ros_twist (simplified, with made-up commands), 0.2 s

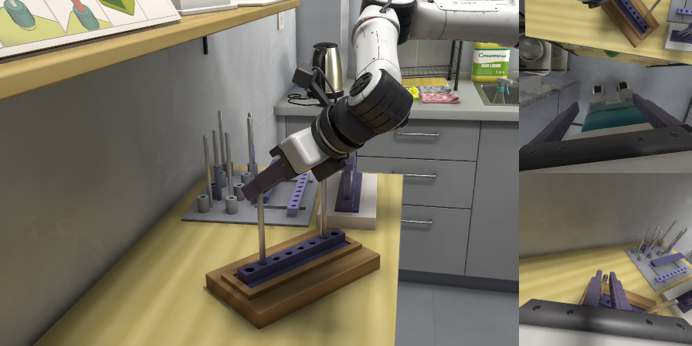R 590 -103 187, 59 -52 -62, -66 -75 0, 18. L 211 35 327, 0 0 -100, 0 -100 0, 128. Camera 600 650 493, -2 -94 -35, -100 4 -4

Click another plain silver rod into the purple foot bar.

right_twist: {linear: {x: -0.002, y: 0.000, z: 0.008}, angular: {x: 0.00, y: 0.00, z: 0.00}}
right_gripper: {position: 0.023}
left_twist: {linear: {x: 0.000, y: 0.000, z: 0.000}, angular: {x: 0.00, y: 0.00, z: 0.00}}
left_gripper: {position: 0.128}
